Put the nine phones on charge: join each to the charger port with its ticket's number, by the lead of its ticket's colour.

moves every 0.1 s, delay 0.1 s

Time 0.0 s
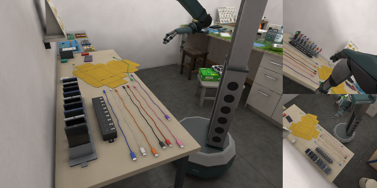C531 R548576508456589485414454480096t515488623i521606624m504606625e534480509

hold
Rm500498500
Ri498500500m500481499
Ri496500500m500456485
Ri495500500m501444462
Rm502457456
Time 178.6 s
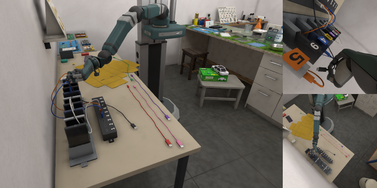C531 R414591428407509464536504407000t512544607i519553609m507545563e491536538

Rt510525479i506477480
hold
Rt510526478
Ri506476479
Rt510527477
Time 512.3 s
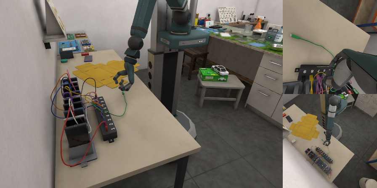C531 R468610448422562486562572469006t518532607i518563608m506543574e523483500

R496501536523490485500
R496503537522490483500
R495505537521490481500
R495507537519490480500
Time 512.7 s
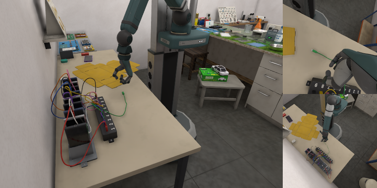C531 R468611464440580499580560502006t518532607i518563608m506543574e517486502

R495508536517491478500
R495509535516492477500
R496509533513493477500
R497508530510494478500
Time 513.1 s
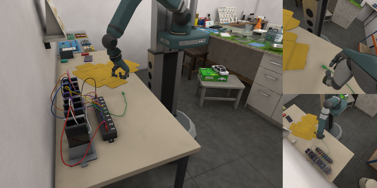C531 R466615478464593511592532522006t518532607i518563608m506543574e509493502

R498507524507495481500
R499506516505497486500
R500503507503499493500
hold
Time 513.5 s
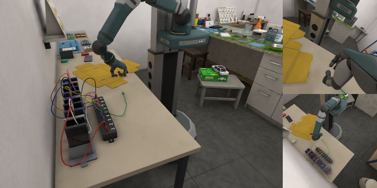C531 R466618488487597519595507530006t518532607i518563608m506543574e500505504

R501500500
hold
B501500499
B510500499
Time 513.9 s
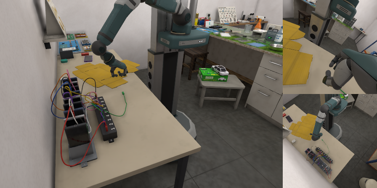C531 R466618488488597519595506530006t518532607i518563608m506543574e499505504

B525500500
B538500500
B542500500
B535500500
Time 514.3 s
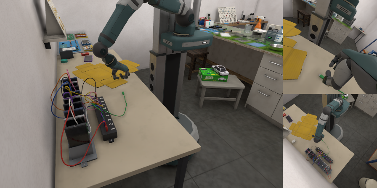C531 R471618477488597519595506530006t518532607i518563608m506543574e503505495

B519500500
hold
hold
hold
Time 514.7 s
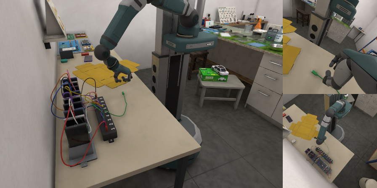C531 R473618471488597519595506530006t518532607i518563608m506543574e507505487

hold
hold
hold
hold
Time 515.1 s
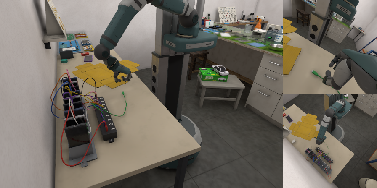C531 R473618471488597519595506530006t518532607i518563608m506543574e507505487

hold
R500511502501501500500
R500524505501503500500
R500533507502504500500
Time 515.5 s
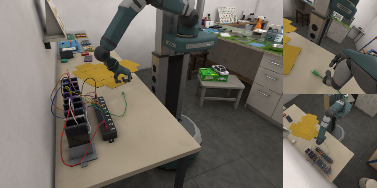C531 R473623472488597521596506528006t518532607i518563608m506543574e505509486

R500536507502504501500
R500534505
R500528503500501500500
R500522501
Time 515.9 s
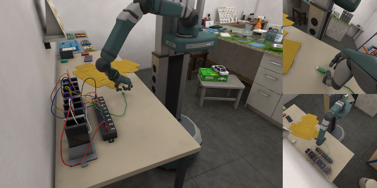C531 R473637474489597523597506525006t518532607i518563608m506543574e502520485

R501517500
R501512500
R500507500
hold
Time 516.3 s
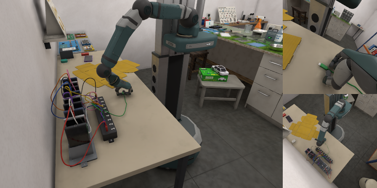C531 R473642474489597523597505525006t518532607i518563608m506543574e501524485

R500502500i500499500
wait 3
Rt500504500i501495501
hold
hold
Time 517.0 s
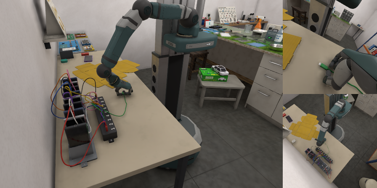C531 R473642475489597523597505525005t518533607i518561607m506543574e501524485

R499501499t500502500i500496501
Rt500502500i500496501
Ri500495500
Rt500497500i501495500
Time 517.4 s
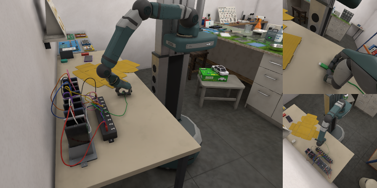C531 R473642475489597523597505525000t518537607i519556608m506543574e501524485

Rt500506496i501493496m500500499
Rt500503497i500497498m500500497
R500500500t500504498
R500499500t500504499i500497499
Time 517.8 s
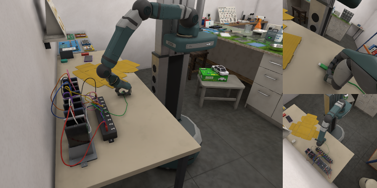C531 R473643474489597523597506525000t518537606i519552607m506544573e501525485

Ri501497498
Rt501505498i501496498m500500499
Rt501506497i501495497m500500498
Rt501507497i501494497m500500497
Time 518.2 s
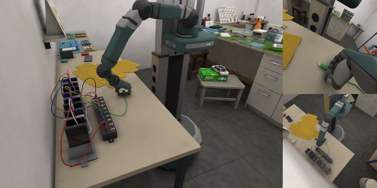C531 R473642474489597523597506525000t518537606i519552608m506544571e501524485

Ri501493496
R501499500t500508496m500500498
R501498500
R500497500t501509495i502491495m500500498
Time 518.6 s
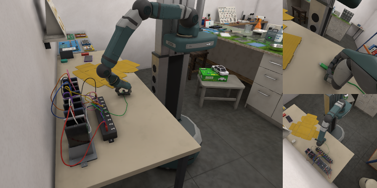C531 R473642474489597523597506525000t518538606i519552608m506544568e501524485

R500495500
R500490500t501510495i502490494
R501485499500501501500t501511494m500501499
R502482496498502507500t501512494i502489493m500501499
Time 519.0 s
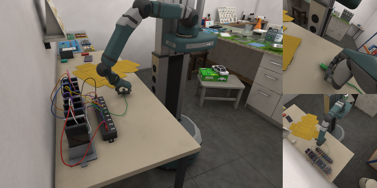C531 R473640474489597523597506525000t518538606i519552608m506544567e501522485

R504480493496504513500
R506474490495507518500t501513493i502488492m500500499
R508471488493509521500t501514492i502487491m500500498
R508470485490509522500
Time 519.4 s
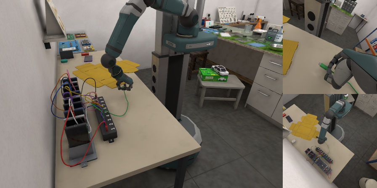C531 R474631471473594519595524518000t518538607i520552608m506545566e507507486

R507470482489509521500t502515491i503486490
R507472478487509520500
R507474475485508519500
R507476470484508518500
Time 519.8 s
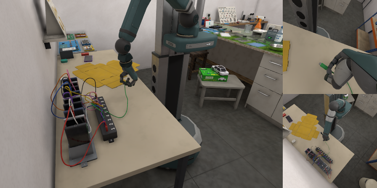C531 R477616461443582508582557496000t518538607i519552608m506545564e523483489

R507478465482508517500
R508480460480507516500
R509482456479506514500t503518489i504483488m500501499
R509484453478505512500t503518488i504483487
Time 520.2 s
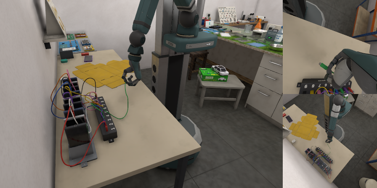C531 R479608448427568496566570472000t518538607i519552608m506545564e531477490

R508484452477505511500t503519488i504482487
R509484452476505509500t503519487i505482486m500499501
R509485453475505507500t503520487i504481486
R509485453474504506500t503520486i505481485m500499502
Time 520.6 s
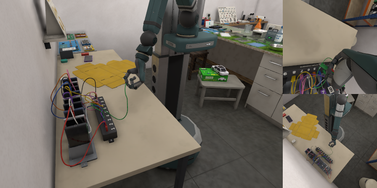C531 R482600428417552483552564444000t518539607i519552609m506545563e537476486

R508485453474503505500t503521486
R507485454474502504500t503521485i505480484
R505486454474502503500
R500488452474502501500t503522484i505479483
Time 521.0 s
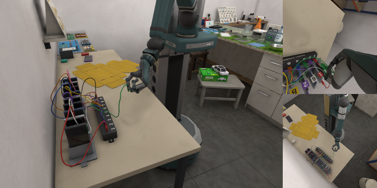C531 R485592408412538471544541421000t518539607i519552609m506544565e539479480

R492489451476502501500
R483492454480502501500t504523483i506478482
R474495458485503500500
R468498465490503500500t504524482i506478481
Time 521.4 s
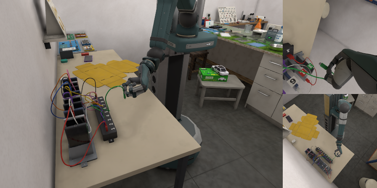C531 R480586386411525463541509409000t518539607i519552609m506544565e536492470

R465501470494503500500
R463503473497503501500t504525481i506477480m500500499
R461503475498503501500
R461503476498503500500t504526480i506476479
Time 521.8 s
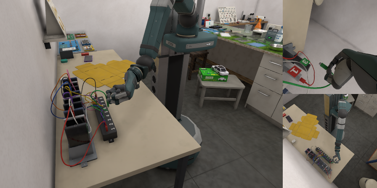C531 R465586373409521465536501407000t518539607i519552609m506544564e530504466

R462504477499503500500
R467504481499503500500t505527479i507475478
R474503485t505527478i507475477
R486501492
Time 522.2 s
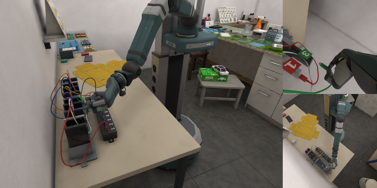C531 R451587365408521468533499405000t518539607i519552609m506544564e526513464

Rt505528477i507474475m500501499
Rt505527478i507475477
R500501500t504524482i506477481m500501498
R498502499t503521485i505480484m500501497
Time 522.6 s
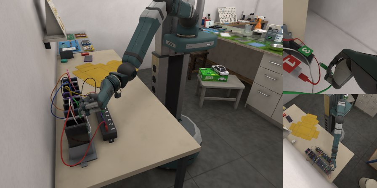C531 R448587363407521469532499405000t518539607i519552609m506545563e525517463

R493506496502500501500t502517489i504483488
R488510493503500502500t502516490i503485489m500500499
R488513493503500502500m500499501
R492511494
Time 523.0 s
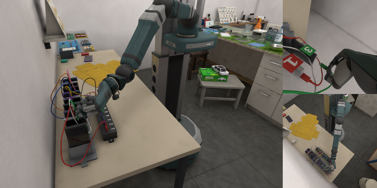C531 R444590361407520470531502405000t518539607i519552609m506546561e523524462

R497506497
hold
hold
hold
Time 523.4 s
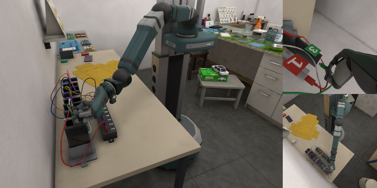C531 R443592360407520470531503405000t518539607i519552609m506545562e523527462

R500500500
hold
R500501500
R500502499
R501503499
R501503500
R500503500
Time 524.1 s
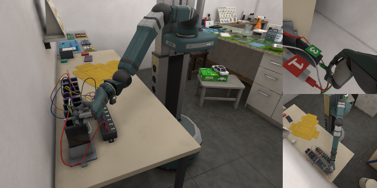C531 R443593359407520470531503405000t518539607i519552609m506545562e523528462

R500504500
R500504500t503519487i504482486m500500501
Rt503521485i504480483
Rt504524482i505478480
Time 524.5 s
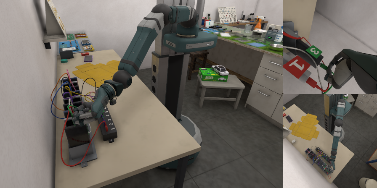C531 R443594359407519470532503405000t517539607i519552609m506545562e523528462

Rt505526480i506476478
Rt505528477i507474475
Rt505529475i507473473
hold
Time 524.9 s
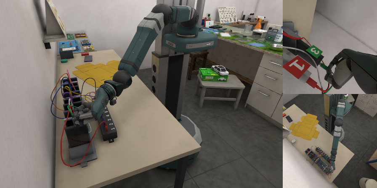C531 R443594359407519470532503405000t517539607i519553609m506545562e523528462

R500506501t506529475
R500509501
R500511501501500500500
R500513501
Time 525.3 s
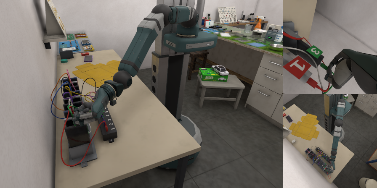C531 R443594359407519470532503405000t517539607i519553609m506545562e523529462

R500516502
R500515502
hold
hold
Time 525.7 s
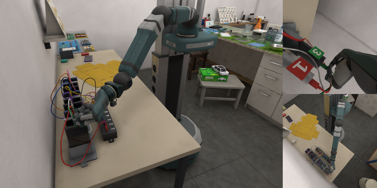C531 R443595360407518470531503405000t517540607i519553609m506545562e523530462

R500507500501500500500
R499502500500500500500t506528476i507473474
R499501500t504521484i505480482m500500502
Rt502506494i501495493m500499507
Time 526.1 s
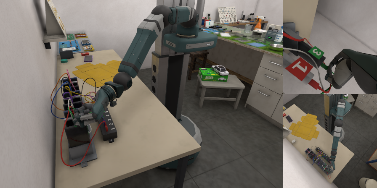C531 R443595359407519470531502405000t517540607i519553609m506545563e523530462

Rt501494500i499508498m500500507
Rt501491502i499510499m500499509
Rt501490502i499510500
Ri499505501
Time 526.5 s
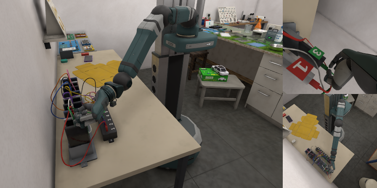C531 R443596360407519470531503405005t517533607i518562608m507544573e523530462

R500500500t501496499i500501500m500500502
Rt500499499i500499500
R503499501t499502499
R507499503
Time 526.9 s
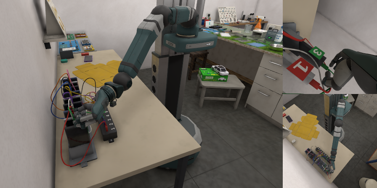C531 R443596360407519469532503405008t518530606i518563608m507543574e523529462

R517496509500499501500t500502500
R526492517500498501500t500499500i500501500
R533489527
R534488536500499500500t499495500i499505500
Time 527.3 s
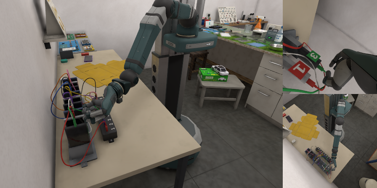C531 R454593367407518467534503406008t517530606i518563608m507543574e526516463

R530490544t500495500
R524492550500501500500t500494500i499506500
R520493553500502500500t500494500i500505500
R519493553500502500500t499495500i499505500
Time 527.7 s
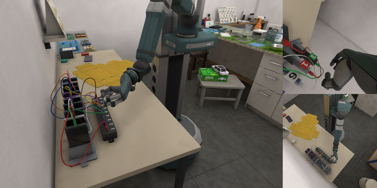C531 R464589384407518468533503406016t517525606i517569608m507544574e528503467

R518493553500503500500t499494500i499506500
R518493554500503500500i499506500
R518493554500503500500t499493503i499507502
R518493553500503500500i499505503
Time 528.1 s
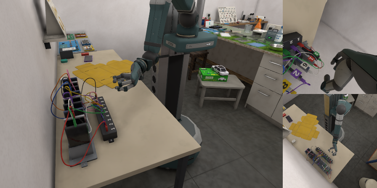C531 R473586407406518471530503405026t516519606i516576608m507544574e530491474

R517493551500503500500t499493507i499507507
R515494547500503500500i499506507
R512495538500503500500t500495507i500505507
R508497528t500497504
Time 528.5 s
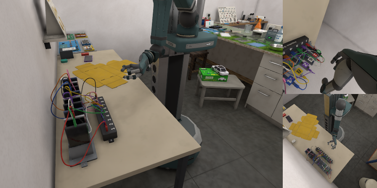C531 R480584427405518475526503404038t515511613i515584616m507544574e532483481

R503499515
R500500506500501500500t500499501
Rt500499501
hold
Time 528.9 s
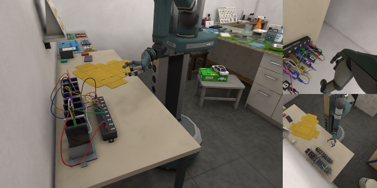C531 R482583433405518476525503403041t515509617i515586618m507544574e532481483

hold
hold
hold
hold
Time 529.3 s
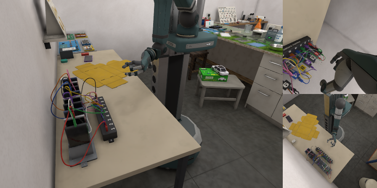C531 R482583433405518476525503403042t515508617i515586618m507544574e532481483

hold
hold
hold
hold
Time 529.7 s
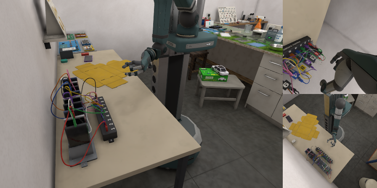C531 R482583433405518476525503403042t515508617i515586618m507544574e532481483

done
